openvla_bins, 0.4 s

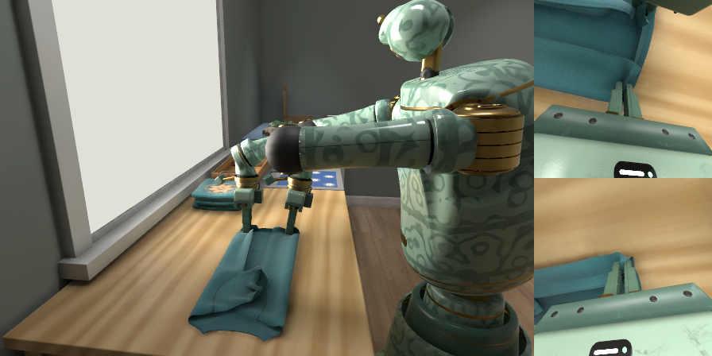R -57 142 984, -1 98 20, 16 -19 97, 7. L 64 144 964, -17 96 23, 16 -20 97, 5. Base. Camera 419, -1 -96 -27

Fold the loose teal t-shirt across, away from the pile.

128 129 128 128 128 128 15 128 129 128 129 128 128 0 128 128 128
